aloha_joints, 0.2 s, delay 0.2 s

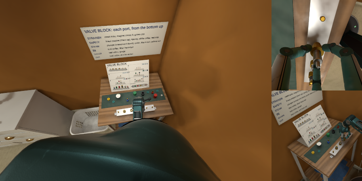R joints -20 -3 111 -8 -70 -167, 401 103 66, -3 0 -100, -99 -13 3, 29, tips 0 -22 152, 20 12 152, -19 11 152. Torso joints 812. Base. Head 20 57. Camera 96 23 844, 51 18 -84, 34 -94 0
[-0.352, -0.055, 1.930, -0.146, -1.227, -2.915, 0.19, 0.000, -0.022, 0.152, 0.020, 0.012, 0.152, -0.019, 0.011, 0.152, 0.812, 0.000, 0.000, 0.000, 0.343, 0.995]

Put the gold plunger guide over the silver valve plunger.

[-0.352, -0.058, 1.905, -0.147, -1.199, -2.912, 0.09, 0.000, -0.013, 0.148, 0.008, 0.004, 0.146, -0.007, 0.004, 0.146, 0.812, 0.000, 0.000, 0.000, 0.343, 0.995]
